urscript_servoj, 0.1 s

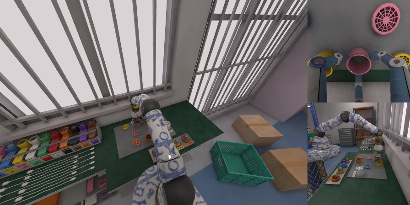R joints 7 62 12 63 -12 56 -54, 659 -9 793, 0 0 -100, 50 86 0, 65, tips 0 -41 147, 35 21 146, -35 20 147. Torso joints 514. Base. Camera 18 116 1549, 70 -32 -63, -42 -91 0
servoj([0.1188, 1.0864, 0.2011, 1.1075, -0.2163, 0.9695, -0.9436])
rq_move(139)
set_thumb([0.000, -0.041, 0.147])
set_index([0.035, 0.021, 0.146])
set_middle([-0.035, 0.020, 0.147])
set_torso([0.514])
set_base([0.000, 0.000, 0.0000])

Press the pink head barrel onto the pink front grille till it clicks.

servoj([0.1182, 1.0926, 0.2003, 1.1087, -0.2169, 0.9617, -0.9430])
rq_move(138)
set_thumb([0.000, -0.041, 0.146])
set_base([0.000, 0.000, 0.0004])
